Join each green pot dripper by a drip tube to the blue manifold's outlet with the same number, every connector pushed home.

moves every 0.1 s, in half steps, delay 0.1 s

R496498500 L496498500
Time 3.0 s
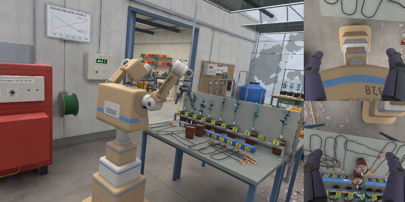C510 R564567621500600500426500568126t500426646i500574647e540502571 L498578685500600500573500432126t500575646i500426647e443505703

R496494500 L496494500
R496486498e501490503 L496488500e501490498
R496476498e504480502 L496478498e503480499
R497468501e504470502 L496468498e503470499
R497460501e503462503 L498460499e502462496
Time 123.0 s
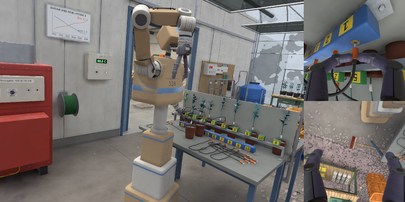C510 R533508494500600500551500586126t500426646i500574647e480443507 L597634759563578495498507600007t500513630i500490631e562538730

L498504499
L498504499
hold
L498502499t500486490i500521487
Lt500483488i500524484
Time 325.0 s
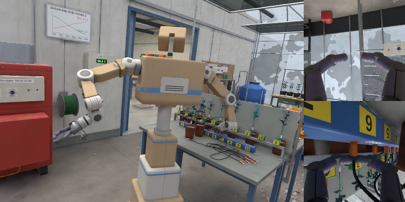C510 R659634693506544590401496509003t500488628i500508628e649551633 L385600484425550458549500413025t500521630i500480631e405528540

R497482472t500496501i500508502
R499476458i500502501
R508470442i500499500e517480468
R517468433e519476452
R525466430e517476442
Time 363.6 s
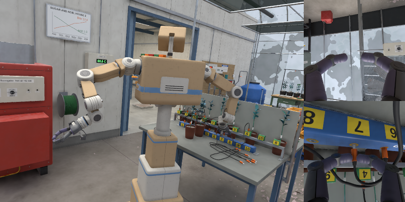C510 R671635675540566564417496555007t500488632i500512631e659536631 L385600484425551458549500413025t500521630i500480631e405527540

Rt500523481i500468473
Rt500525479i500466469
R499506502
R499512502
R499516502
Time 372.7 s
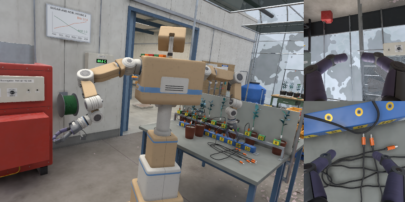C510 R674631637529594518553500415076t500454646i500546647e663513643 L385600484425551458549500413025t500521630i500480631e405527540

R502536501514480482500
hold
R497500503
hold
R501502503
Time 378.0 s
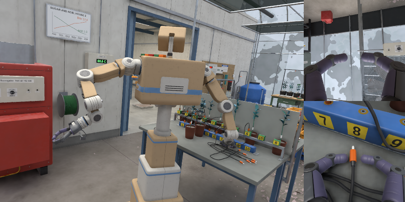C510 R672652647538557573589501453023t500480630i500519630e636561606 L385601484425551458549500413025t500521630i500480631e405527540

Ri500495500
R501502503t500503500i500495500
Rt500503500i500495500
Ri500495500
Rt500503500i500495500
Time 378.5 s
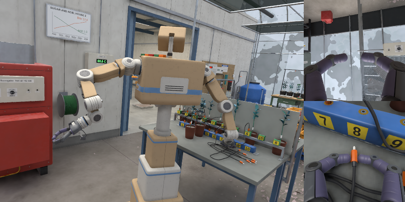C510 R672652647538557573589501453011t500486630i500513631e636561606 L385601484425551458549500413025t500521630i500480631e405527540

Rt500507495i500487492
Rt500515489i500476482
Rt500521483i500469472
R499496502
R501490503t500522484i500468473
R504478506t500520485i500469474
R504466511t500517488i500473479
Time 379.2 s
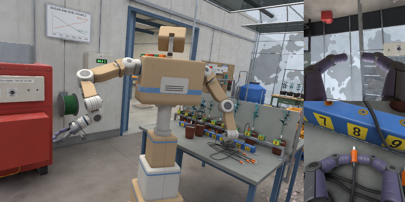C510 R672652647538558572588501453007t500488629i500511630e637560607 L385600484425551458549500413025t500521630i500480631e405527540

R504468511t500514491i500477484
Rt500510494i500482489
hold
R499498502i500483489
hold
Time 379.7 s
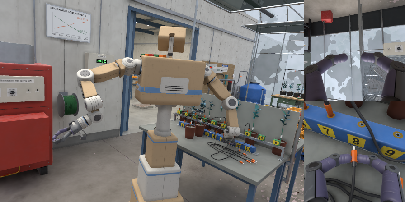C510 R673647648538558572588501453007t500487630i500511630e644555609 L385600484425551458549500413025t500521630i500480631e405527540

hold
hold
R497478501494514504500
R496456500487532510500e565436551
R495442502480548515500t500511493i500481487
R494440504478558521500t500514491i500478484
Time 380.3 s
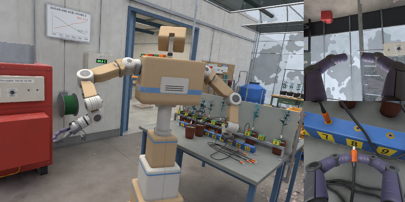C510 R673641648546564562580501440007t500487629i500511630e651548614 L385600484425551458549500413025t500521630i500480631e405527540

R493448506479554521500t500516489i500475481
R495460506484550521500t500518488i500472478
R499468508487548520500t500520486i500470475
R500472509488546521500t500521484i500468471
R502474510490544522500
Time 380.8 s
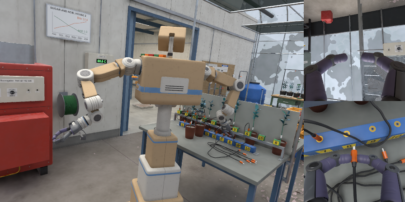C510 R672630648553581527543502410007t500488630i500511631e663523636 L385600484425550458549500413025t500521630i500480631e405527540

R505472509490548522500
R509472509492556527500
R512472508493564530500
R514474508497568531500
R513478510501568531500
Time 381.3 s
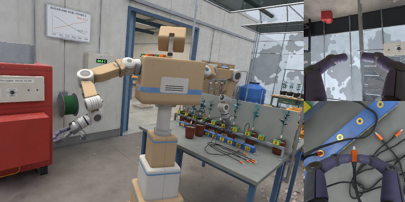C510 R673624650537593499494501400007t500488630i500511631e661505652 L385600484425550458549500413025t500521630i500480631e405527540

R513482510506566531500
R512484512510566531500t500519486i500469474
R510486511516564529500t500521484i500468471
R511488509516562527500t500519486i500469474
R513490510520562524500t500516489i500473479
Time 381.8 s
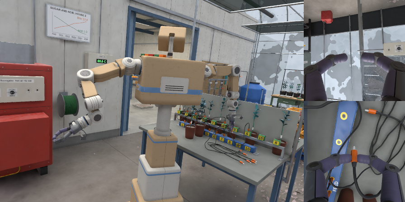C510 R675620652506600495437500422007t500488630i500511631e659495655 L385600484425550458549500413025t500521630i500480631e405527540

R512494512523564521500t500513492i500478484
R512496512527564519500i500478485
R514498513528564515500t500514491i500477483
R515500515530564511500t500513492i500479485
R516502518532564508500t500515490i500475481
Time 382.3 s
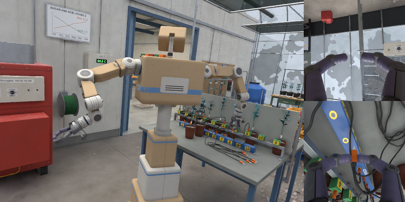C510 R679619656492598520404498471007t500487630i500511631e662499650 L385600484425550458549500413025t500521630i500480631e405527540

R517506521532564501500t500517488i500473478
R518512523531564499500t500519486i500470474
R516522523533564495500t500521484i500468471
R510536517534556493500i500468470
R499552502526538492500
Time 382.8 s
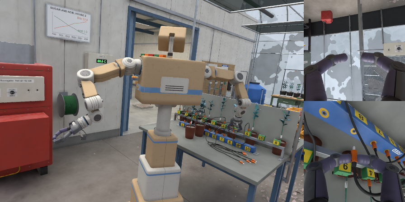C510 R684624662512587547404497530007t500488630i500511631e663510645 L385600484425551458549500413025t500521630i500480631e405527540

R492556494517522492500
R492534494509510495500t500523482i500467470
Rt500521485i500469474
Rt500519486i500471477
Rt500516489i500474482
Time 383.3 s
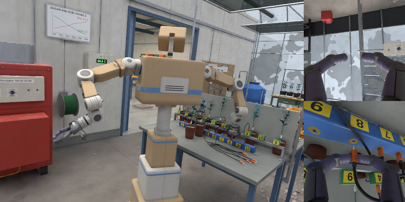C510 R684632662523581554410496543007t500488630i500511631e662524639 L385600484425551458549500413025t500521630i500480631e405527540

Rt500512492i500479487
R499500502t500511493i500481488
R499506502497500501500
R501512503495500506500
R501512503495500506500
R501508503
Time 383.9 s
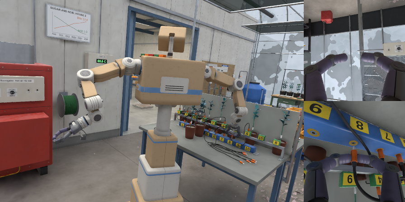C510 R684634662521582553410496543007t500488630i500511631e662524639 L385600484425551458549500413025t500521630i500480631e405527540

R499506502
R500506500
R500504500
R497506501t500512493i500480488
Rt500514491i500477485
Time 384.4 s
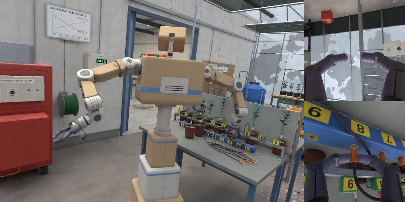C510 R684636662520583552410495543007t500488630i500511631e662525639 L385600484425551458549500413025t500521630i500480631e405527540

Rt500517489i500474481
Rt500519487i500471478
Rt500521485i500469474
Rt500523482i500466470
R499508502
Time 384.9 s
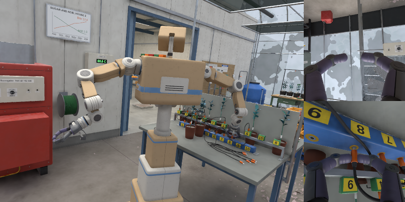C510 R684636662520583552410495543007t500488630i500511631e662526639 L385600484425551458549500413025t500521630i500480631e405527540

R499516502
R498524504
R497530501
R499532502
R497532501
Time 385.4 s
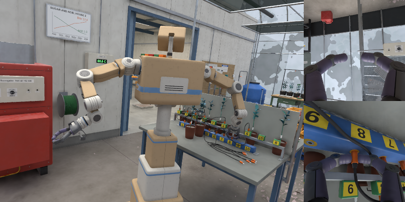C510 R684639662521583553410495543008t500488629i500512630e661529637 L385601484425551458549500413025t500521630i500480631e405527540

R497534501
hold
hold
hold
R499510502t500521486i500466473
R499496502t500513492i500476484
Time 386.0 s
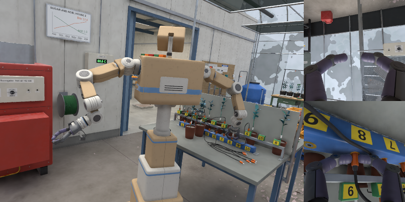C510 R684640662521583552410496543008t500488628i500513630e661530637 L385601484425551458549500413025t500521630i500480631e405528540

R496486494t500499499i500495496
R494476484t500492501i500507500
R489464471t500491501i500509500
R484454462497498501500t500492501i500510500
R479436458489488506500t500497500i500505500
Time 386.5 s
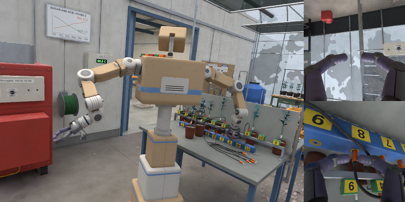C510 R683636659520583552410495543017t500482630i500516630e662526638 L385600484425550458549500413025t500521630i500480631e405527540

R477418459476474509500i500501500
R480428471465460509500
R482446481457450509500
R480470471453448507500
R478486455453444503500
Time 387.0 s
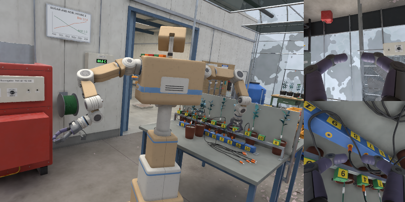C510 R677620649504594533402497518025t500479630i500520630e663504646 L385600484425550458549500413025t500521630i500480631e405527540

R480502447455442497500
R482510448455440493500
R488514458457442487500
R493516466459442484500
R496516470461440480500
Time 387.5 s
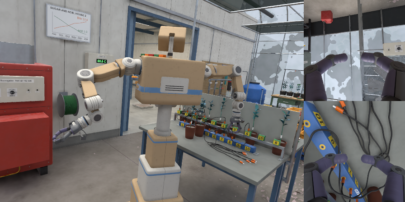C510 R673621635502600493406499466025t500479630i500520630e660497652 L385600484425551458549500413025t500521630i500480631e405527540

R501518474465440476500
R506520476467440470500
R510524478469440466500
R515532485472442464500
R519538491476444461500
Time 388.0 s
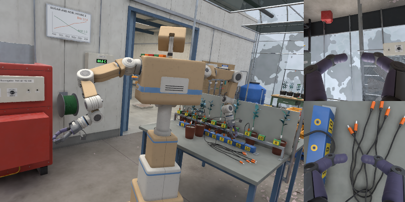C510 R675626626536589472438500422025t500479630i500520630e662509649 L385600484425551458549500413025t500521630i500480631e405527540

R513538495483452464500
R508536497488464468500
R503520499493480482500
R499506502497492492500
hold
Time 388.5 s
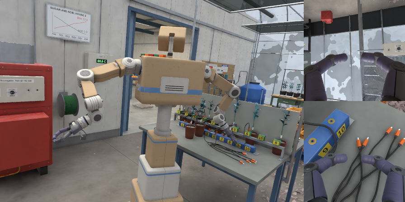C510 R679635625567571479471500404025t500479630i500520630e658535639 L385600484425551458549500413025t500521630i500480631e405527540

R499500502
R500500500500498500500t500494500i500506500
R508504497501488498500
R514506493500474496500
R520510489499462493500
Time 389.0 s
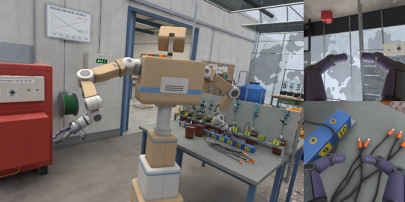C510 R679636625569570482475500403032t500475630i500524631e658536639 L385600484425551458549500413025t500521630i500480631e405527540

R522512486499458493500
R524510485501456492500
R526510485501454492500
R529514489501454492500
R528520491503454493500e462566492
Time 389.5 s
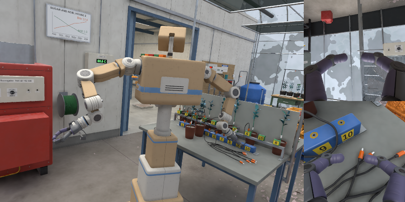C510 R686639621576564510514499401037t500473630i500526631e656539638 L385600484425551458549500413025t500521630i500480631e405527540

R526524490503454493500
R527524488503454493500
R525522489504458495500
R518522488504464495500
R510526493503478497500
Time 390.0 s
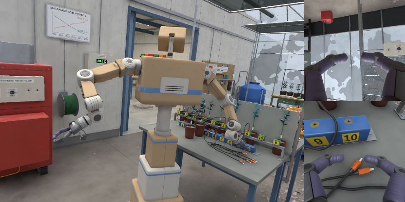C510 R694645619569559543553500415037t500473630i500526631e645556630 L385600484425551458549500413025t500521630i500480631e405528540

R503528497
R501522498
R500514500
R498508505500498500500
R492504512500494500500
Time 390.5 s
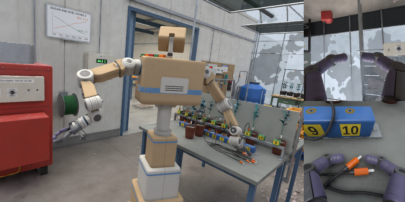C510 R695652619565557551561501421037t500473630i500526631e639562619 L385600484425551458549500413025t500521630i500480631e405528540

R488500517500492500500
R484498521499490502500
R483498523499488502500
R486500522500488500500
R488500517500490500500e496500494
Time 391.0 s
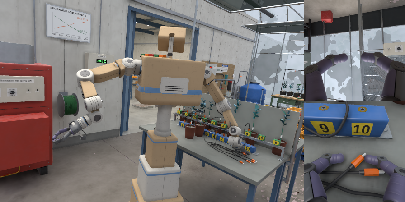C510 R691652623560557556567501426037t500473630i500527630e638563621 L385600484425551458549500413025t500521630i500480631e405528540

R492498514500494500500e499498493
hold
Ri500499500
Ri500499501
R499498502
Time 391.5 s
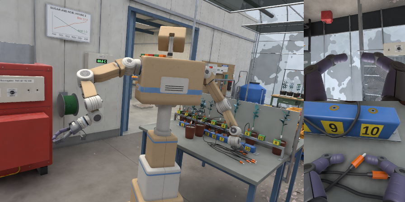C510 R689652625558557559571501429037t500473630i500527630e638562620 L385600484425551458549500413025t500521630i500480631e405527540

Ri500499501
hold
R500500504t500501500
R496500509t500506498i500491496
R490498513500502500500t500513495i500480490
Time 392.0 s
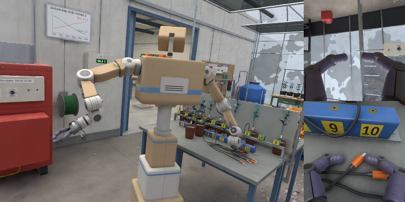C510 R689652625558557559571501429037t500473630i500526631e638562620 L385600484425551458549500413025t500521630i500480631e405527540

R486498516500504500500t500519491i500471482e507496514
R486498518500508500500t500515494i500478488e508494517
R488498517500514500500t500491505i500514508
R486502518500520500500t500487506i500521512
R486506518499524502500t500484507i500526513
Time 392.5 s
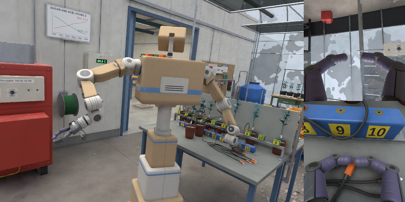C510 R687652629562557555566501425003t500487625i500506621e640561626 L385600484425551458549500413025t500521630i500480631e405527540

R493500516500524500500t500495502i500514505
R496500509500514500500i500504501
Rt500500501i500485494
Rt500502499i500495499
Ri500497499
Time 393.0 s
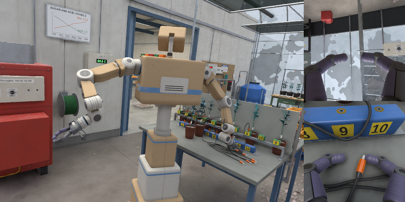C510 R684652631569557544554500416035t500474631i500526631e642559632 L385600484425551458549500413025t500521630i500480631e405527540

hold
Rt500502499
hold
hold
hold
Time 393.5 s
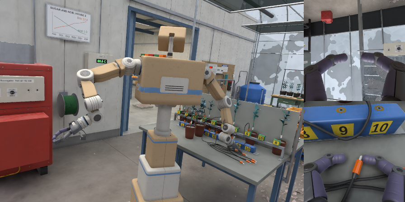C510 R684652631569557545554501416029t500477630i500522630e642559632 L385600484425551458549500413025t500521630i500480631e405527540

Ri500502501
Rt500501501i500500501
R503496499t500502499i500497499
R506492496500498500500t500501500i500499500
R501490492500494500500
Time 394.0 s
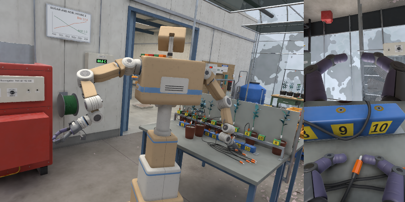C510 R685652631569557544554501416027t500478630i500522630e642559631 L385600484425551458549500413025t500521630i500480631e405527540

R492492488500494500500
R485498489500492500500
R484502493500490500500
R486506498500492500500
R491508500
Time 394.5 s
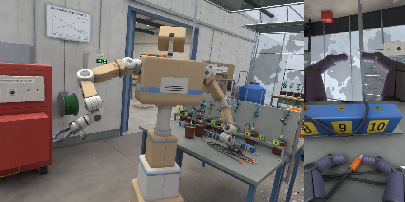C510 R682652628566557549559501420027t500478630i500521630e640560630 L385600484425551458549500413025t500521630i500480631e405527540

hold
hold
hold
Ri500501501
Rt500499501
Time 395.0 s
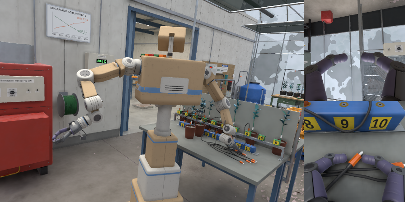C510 R681652628565557550561501421026t500478630i500521630e639561629 L385600484425551458549500413025t500521630i500480631e405527540

Rt500504501i500496501
hold
Rt500505500i500495500
Ri500495500
Rt500503500i500495500
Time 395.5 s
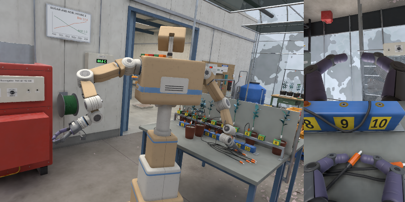C510 R681652628565557550561501421020t500482630i500518631e639561629 L385601484425551458549500413025t500521630i500480631e405527540

Rt500499499i500498499
Rt500508495i500485491
Rt500516488i500473480
R501498503t500520485i500470475
R501490503t500514492i500478484
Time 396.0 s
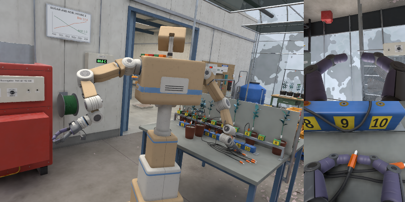C510 R681653628565557550561501420008t500486627i500511628e639561629 L385600484425551458549500413025t500521630i500480631e405527540

R502480505t500512496i500480488
R504470506t500508498i500484492
R508468506t500507498i500486492
R506478505e509492504
hold
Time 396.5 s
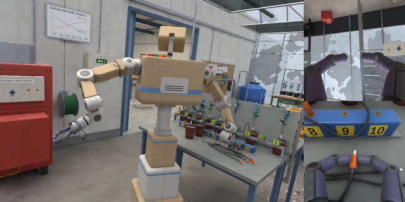C510 R682647628565557550560501420007t500487628i500511629e642559633 L385600484425551458549500413025t500521630i500480631e405527540

hold
hold
hold
hold
hold
hold
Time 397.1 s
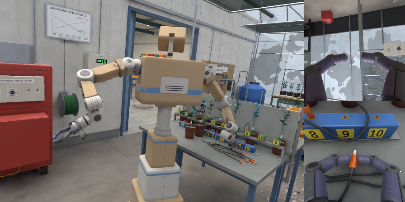C510 R682647629565557550561501420008t500487628i500511629e642559632 L385600484425551458549500413025t500521630i500480631e405527540

hold
R500498504 B500500499
R498498510500498500500 B500500497
R496498518500496500500 B500500493
R494500524500496500500 B500500490
R494498528500494500500i500485490 B500500488
R493498534500494500500 B500500485
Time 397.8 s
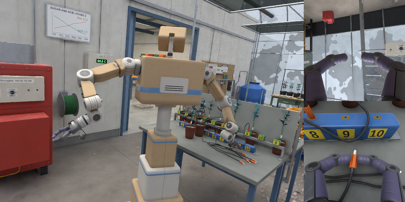C510 R682647629565557550561501421008t500487628i500511629e643559632 L383600486424551459547500412025t500521630i500480631e404527543

R493498536500494500500 B500499483
R492498542500492500500 B501499481
R491498544500490500500 B501500479
R490500546499490502500 B500500479
R490498548500490500500 B500499478
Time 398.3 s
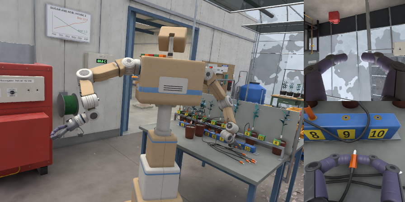C510 R682647629565557551561501421008t500487628i500511629e645558630 L376600497421550464541500409025t500521630i500480631e400527551

R491498549500492500500 B500499477
R491500551500492500500 B500500477
R490498548500490500500 B500500478
R488498545500490500500 B500500480
R492498542500492500500 B500499480
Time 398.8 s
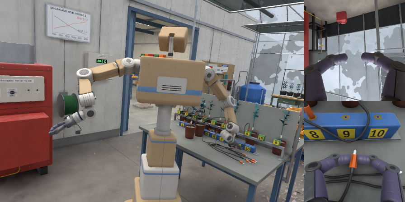C510 R682647629565557550561501421008t500487628i500511629e647557626 L368600510419551471534500406025t500521630i500480631e397527562

R492498538500492500500 B501499482
R493500534500492500500 B501500484
R494500532500494500500 B500500486
R496498524500496500500 B500500488
R496498518 B500500491
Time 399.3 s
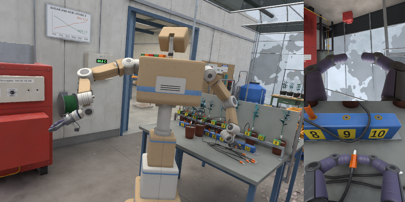C510 R682647630565557551561501421008t500487628i500511629e649556622 L363600521417551476527500404025t500521630i500480631e395527571

R497498512499498502500 B500500494
R499498506t500507497i500485489
R501498503500498500500
hold
hold
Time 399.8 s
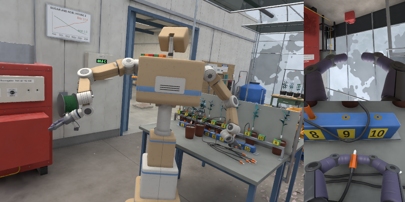C510 R682647629565557550561501421008t500487628i500511629e650555621 L361600524417551478525500403025t500521630i500480631e394527574

hold
hold
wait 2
R502470496496510505500
R505440489491524511500e554432507
R512426477487538520500t500508496i500483487e581388486
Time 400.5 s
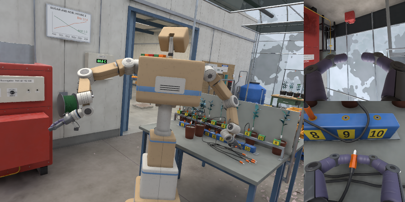C510 R682644629565559548559501419008t500487628i500511629e652553621 L361600524417551478525500403025t500521630i500480631e394528574

R517426466487548529500t500511494i500479483e588350456
R527442455491548535500t500514492i500476480
R542460440494548539500t500516490i500473476
R554482428494552539500t500518489i500471473
R564496421496556538500i500471472
